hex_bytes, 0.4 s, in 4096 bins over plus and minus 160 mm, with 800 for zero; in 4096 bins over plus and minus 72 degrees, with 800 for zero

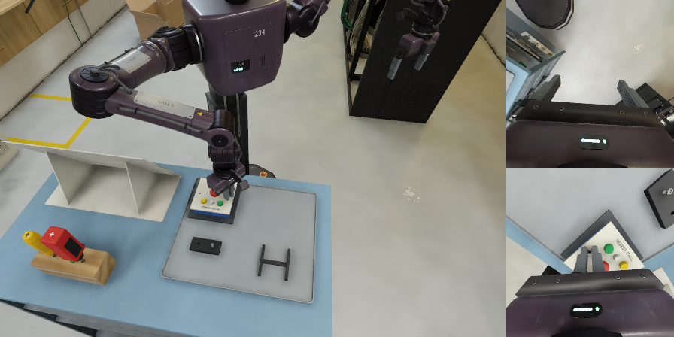R -82 760 510, 0 100 0, -73 0 -68, 8. L 504 529 850, 0 100 0, 89 0 45, 110. Base. Camera 822, 0 78 63, 100 1 0

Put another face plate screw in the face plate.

800800800800800800D42800800800800800800000800800800
